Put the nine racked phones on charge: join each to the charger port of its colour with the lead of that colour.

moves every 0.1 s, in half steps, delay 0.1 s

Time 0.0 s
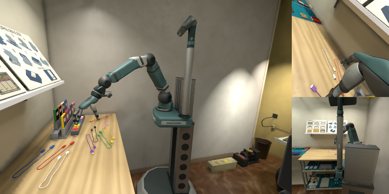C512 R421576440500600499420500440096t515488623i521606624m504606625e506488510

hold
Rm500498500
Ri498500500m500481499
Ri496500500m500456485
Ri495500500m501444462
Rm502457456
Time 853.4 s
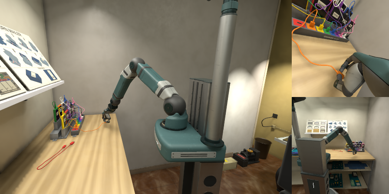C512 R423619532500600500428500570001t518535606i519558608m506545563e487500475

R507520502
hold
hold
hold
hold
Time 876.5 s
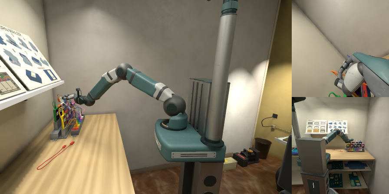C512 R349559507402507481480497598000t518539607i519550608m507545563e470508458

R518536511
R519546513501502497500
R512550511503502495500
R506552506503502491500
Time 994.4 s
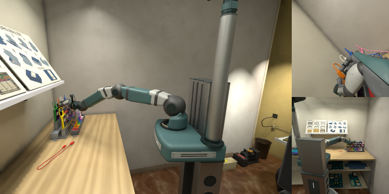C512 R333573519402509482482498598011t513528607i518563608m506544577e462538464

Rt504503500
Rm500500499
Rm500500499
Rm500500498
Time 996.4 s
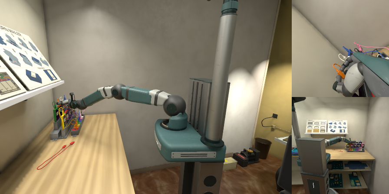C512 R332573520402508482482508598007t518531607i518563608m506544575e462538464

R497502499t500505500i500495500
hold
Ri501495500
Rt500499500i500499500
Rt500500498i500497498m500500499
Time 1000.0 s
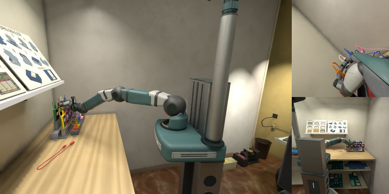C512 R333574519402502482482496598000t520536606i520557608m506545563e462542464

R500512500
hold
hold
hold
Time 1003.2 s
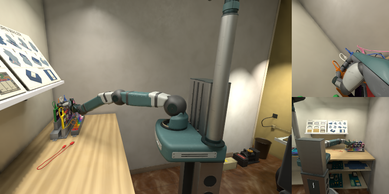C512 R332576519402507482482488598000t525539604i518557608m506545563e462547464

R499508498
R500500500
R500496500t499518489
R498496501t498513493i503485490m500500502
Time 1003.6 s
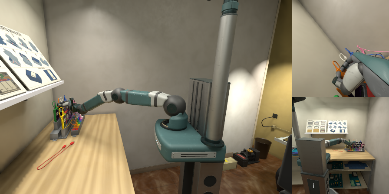C512 R332576519402507482482489598000t523539604i518557608m506545563e462544464

Rt496502499i501495496m500499507
Rt495494502i500504499m500500508
R499498498t495493502i499505499m500500507
Rt495494502i499505500m500500504
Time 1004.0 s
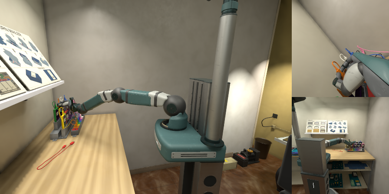C512 R332575519402507482482489598002t520535606i518559608m507544570e462544464

R504500501t496492500i499507500m500500505
R523494505500502500500t496492500i499504500m499500505
R543486511500504500500t497493500m499500505
R562480516500506500500t498496500
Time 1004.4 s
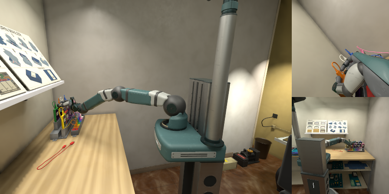C512 R334574520402507483482489598012t517528606i517566607m506544575e462540464

R575478518500506500500t501501500
R586484521500508500500t502503500m500500501
R598488526500510500500
R605490526500510500500t501502500m500500498
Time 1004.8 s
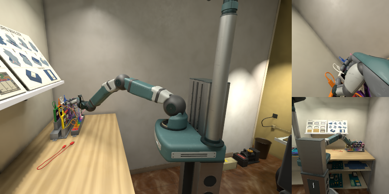C512 R350570524401507488487490599014t516526607i517566608m506543577e468522466

R607490521500510500500
R607490519500510500500
R603490516500510500500m500500498
R590492512500510500500
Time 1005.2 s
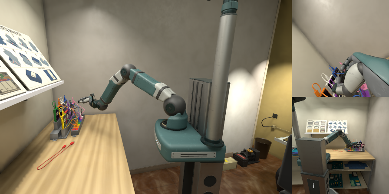C512 R376568530400507497497490599012t517527607i517566608m506543575e479504468

R569494507500508500500
R539496504
hold
hold
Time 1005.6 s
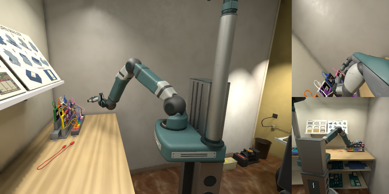C512 R388567531400507502501490599012t517528607i517566608m506543574e483499469

hold
R502510479507498487500t500498500i500502500
R505520455512494473500
R508528432516490464500t500498500
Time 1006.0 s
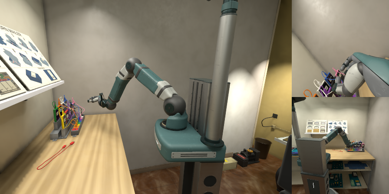C512 R388568530401511501500488599013t517527607i517567608m506543574e483499468

R509532422518488459500
R510536419522484455500
R512538419523482453500
R513536421522480455500
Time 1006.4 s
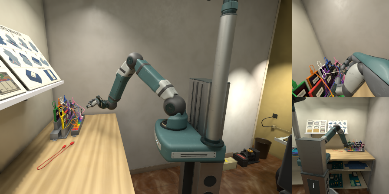C512 R391577512410543496484475595015t517526607i517568608m506543574e486490460

R511536423522478455500
R507536429522476457500
R504536432523474459500
R498536434521472460500
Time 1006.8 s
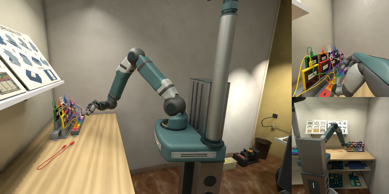C512 R394585498427568493462469587015t517526607i517568608m506543574e487486455

R493536439521470462500
R488534443522468464500
R484536444522468464500
R483536447520466464500
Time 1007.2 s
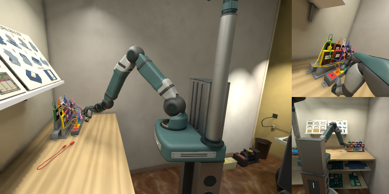C512 R394594485451587493436470570015t517526607i517568608m506543574e486485450

R479536448521464466500
R479538448519464467500
R478538450519462469500
R478538450519462469500
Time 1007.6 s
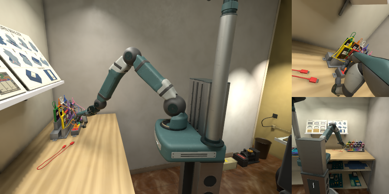C512 R391603473480598499412482543015t517526607i517568608m506543574e480489446

R480538450518462471500
R484544457516466476500
R489550464513472481500
R493552477507484489500
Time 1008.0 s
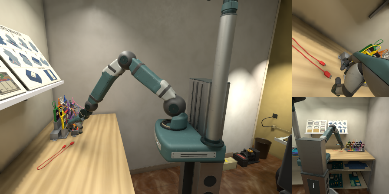C512 R388611465497600508402496519015t517526607i517568608m506543574e475494444

R497548490
R499530498500500500500
hold
hold
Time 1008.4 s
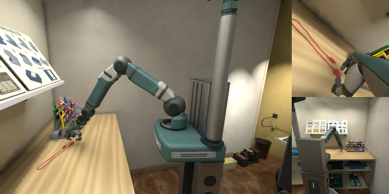C512 R388621462501599511401500511015t517526607i517568608m506543574e470500443

hold
hold
R488508502498502501500t500501500i500499500
R479518500t500504499i500497499m500500498
R479524500498502501500t500501500i500499500m501500500
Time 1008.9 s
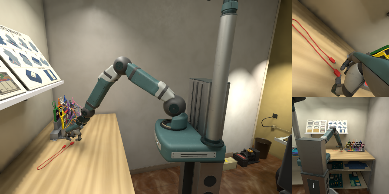C512 R386622462501600510401500512015t517526607i517568608m506543574e468502444

R485524500498502501500t500503499i500498499m500500499
R494522500498502501500t500502500i500498500m500500501
R498522501t500501500
Rt501502499i501496499m500500498
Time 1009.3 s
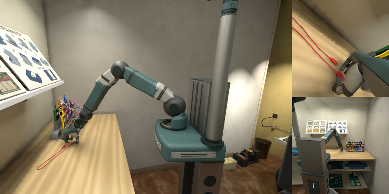C512 R383626462501600509401500513011t517529606i517566607m506543573e466506444

Rt500499500i500500501m500500501
R502504499t500502500i500498500m500500499
Rt500503500i500497500m500500497
Rm500500497
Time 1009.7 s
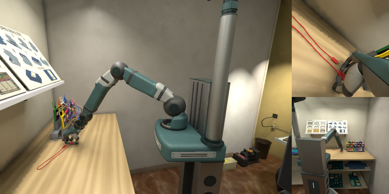C512 R383628462501600509401500514008t517531606i518563606m506543572e466507444

Rt501503499m500500497
Ri500497500m500500497
Rt500502499m500500497
Rm500500497
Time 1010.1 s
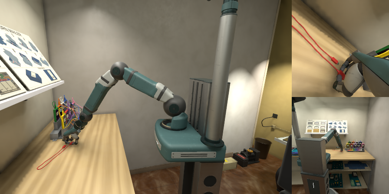C512 R383628462501600509401500514005t518533605i518561606m506543568e466507444

Rt500503500i500497500m500500497
Rm500500497
R503504501502498499500
R500504500510488499500t500502500m500501499
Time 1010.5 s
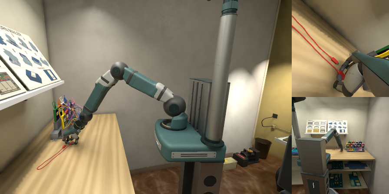C512 R383628462501600509401499513004t518533606i518561607m506543565e466507444

R500504500518476498500t500501500i500498500m500501500
R499502498525468499500m500501501
R499504498527464500500m500500502
R499504498530464501500i500499500m500500503
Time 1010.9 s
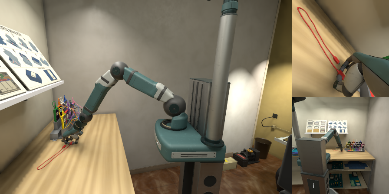C512 R383627463498597522400499495004t518533606i518561607m506544565e466507444

R502504499533464504500t500501500
R502504499533464506500m500500503
R502504499532468509500
R502504499528474510500
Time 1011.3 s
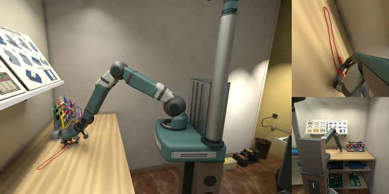C512 R382627463486589542405499469004t518533606i518561607m506544568e466506442

R503504501523480507500t500500501
R501506502514488504500m500500501
hold
hold
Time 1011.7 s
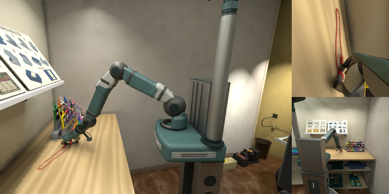C512 R382626464476582552409499458004t518533606i518561607m506544569e465507442

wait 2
Rt500502500i501496499
Rt500506498i501493497m500500499
Rt501509496i502491495m500500497
R502502499i502491496
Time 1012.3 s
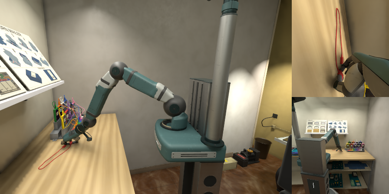C512 R382626464476582552409499458004t517533606i518561607m506544568e465507442

R502482499m500500497
R503458501m500500497
R505434503m500500497
R514424504497502499500
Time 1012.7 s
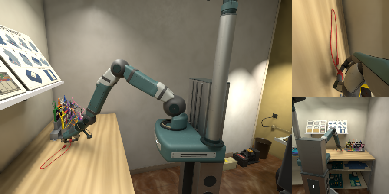C512 R382619464476582552409500458004t517533606i519560607m506544564e469501441

R532418509495508497500m500501498
R550418513492510496500
R560416517491512497500
R562414518491514497500
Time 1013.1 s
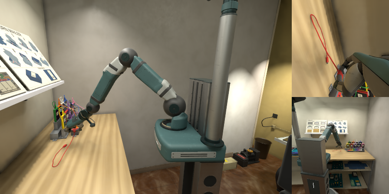C512 R390603465480584550407500463004t517533606i519560607m506545563e478490440

R559412521491514497500
R554410525492514496500
R548408531494514495500
R545406536497512497500
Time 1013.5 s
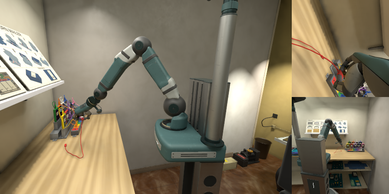C512 R403584469486588546404499473004t517533606i519560607m506545563e495476438

R540406540497512499500
R534406542499512498500
R532406542499510498500
R532406542500510500500
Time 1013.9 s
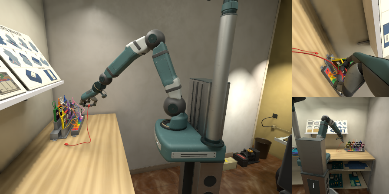C512 R412561478491588546402500482004t517533606i519560607m506545563e514467435

R532406542500510500500
R531406547500512500500
R529410552500512500500
R527414559500512500500
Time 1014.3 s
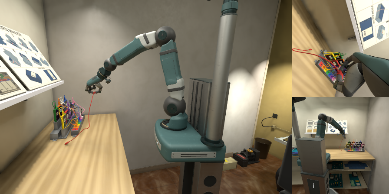C512 R418543486494588546401499489004t517533606i519560607m506545563e523465433

R522420569500514500500
R518426578500516500500
R514436586499516498500
R512444593501516497500
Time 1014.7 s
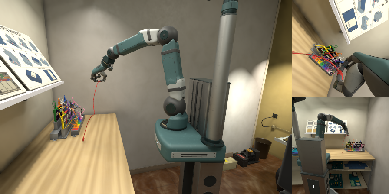C512 R422525503501589546400500502004t517533606i519560607m506545563e525465434

R510452599502516499500
R511456601503518501500
R513460603500518500500
R517462601500516500500
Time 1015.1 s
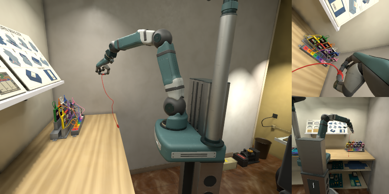C512 R425515524507589546401500514004t517533606i519560607m506545563e518467442

R519466595502514499500
R522470583503512501500
R520476565503510501500
R514482546500508500500
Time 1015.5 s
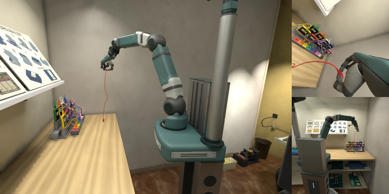C512 R428508541511588545403500524004t517533606i519560607m506545563e513471451

R510490524500504500500
hold
R503498501
hold
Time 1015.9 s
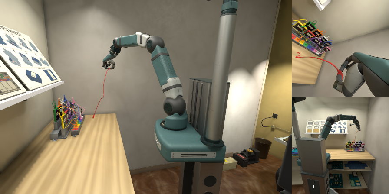C512 R430507544512588545403500525004t517533606i519560607m506545563e513471453

hold
Rt502509496i501491495
hold
hold
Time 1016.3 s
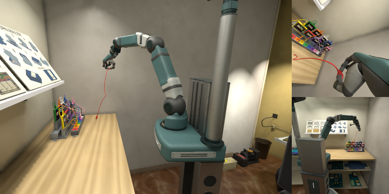C512 R430507544512588545403500525004t518533606i519560607m506545563e513471453

hold
hold
hold
hold
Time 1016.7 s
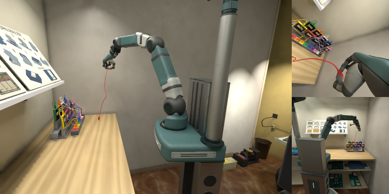C512 R430507544512588545403500525004t518533606i519560607m506545563e513471453

hold
hold
hold
hold
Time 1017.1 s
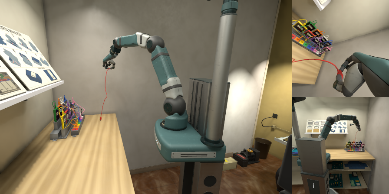C512 R430507544512588545403500525004t518533606i519560607m506545563e513471453

hold
hold
hold
hold
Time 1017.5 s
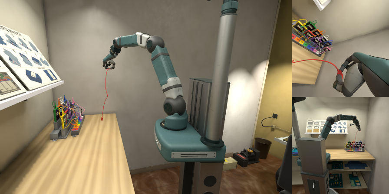C512 R430507544512588545403500525004t518533606i519560607m506545563e513471453

hold
hold
hold
hold
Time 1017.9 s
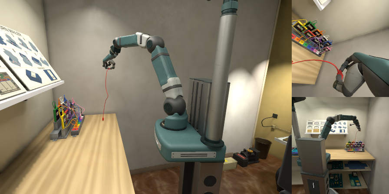C512 R430507544512588545403500525004t518533606i519560607m506545563e513471453

R497522499
R495544497
R488558489500496500500
R480560477500494500500
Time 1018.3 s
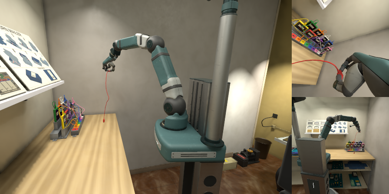C512 R429513544512588545403500525004t518533606i519560607m506545563e513471452

R468558460500490500500
R460556446500488500500
R452560435499488503500
R449564432496492508500
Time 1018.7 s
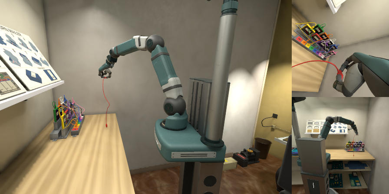C512 R422526535508588546402500518004t518533606i519560607m506545563e512471450

R450570434493498511500
R453578437490504516500
R457582442487510519500
R460586446482514522500
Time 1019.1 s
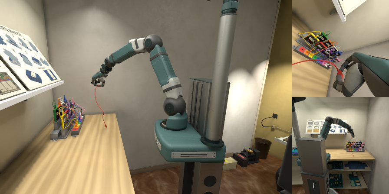C512 R411542521500591541402492518004t518533606i519560607m506545563e509471447

R463588449479518526500
R466590452476522531500
R473588460473526534500
R478584465470530537500
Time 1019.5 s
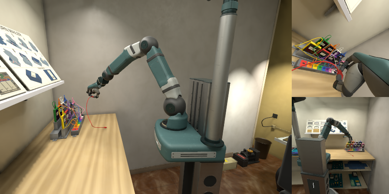C512 R404561511486595527409477535004t518533606i519560607m506545563e504473448

R485578471468530537500
R488574476467530536500
R488570483467528536500
R485566486468528537500
